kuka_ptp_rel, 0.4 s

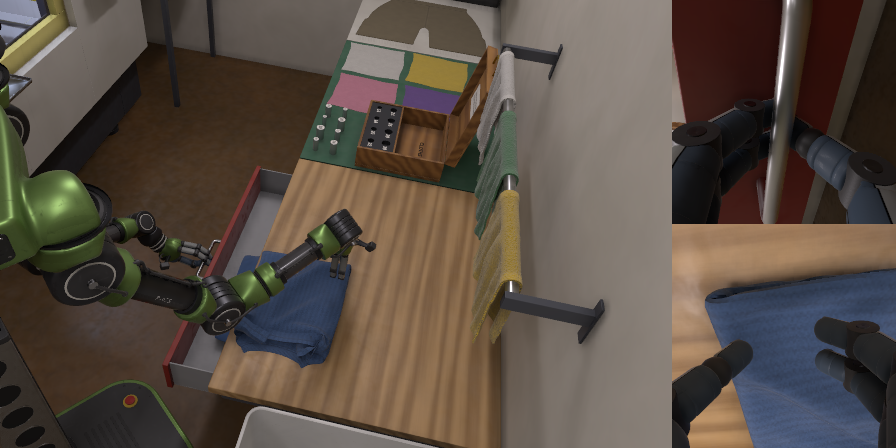R joints 4 32 74 26 -75 139, 711 -219 917, 1 1 -100, -80 -60 -1, 39, tips 0 -29 146, 12 27 146, -12 27 147. L joints 17 -7 76 40 -58 -82, 504 157 725, 66 -72 -23, -16 17 -97, 0, tips 0 3 145, 12 -3 146, -12 -4 146. Torso joints 638. Base. Camera -41 -929 2128, 50 50 -71, 76 -64 9

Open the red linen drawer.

R: PTP_REL {A1 -0.01, A2 0.04, A3 -0.09, A4 -0.01, A5 0.03, A6 -0.01}
R: GRIP(39.5)
L: PTP_REL {A1 9.54, A2 -1.55, A3 1.42, A4 0.22, A5 -5.66, A6 -7.78}
L: GRIP(0.3)
